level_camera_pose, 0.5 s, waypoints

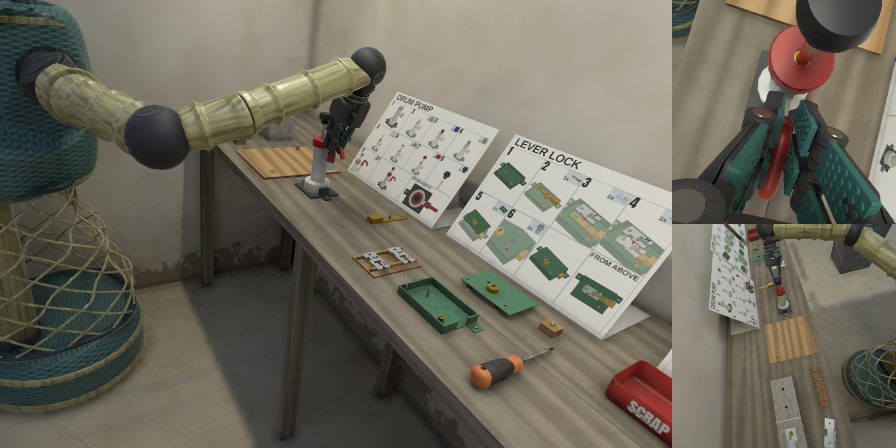R 41 335 1123, -21 91 36, 86 0 51, 11. Camera 1348, 6 45 89, 99 -13 0
R510584531479591536586500551011

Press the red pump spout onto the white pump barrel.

R510588531479591536586500551000
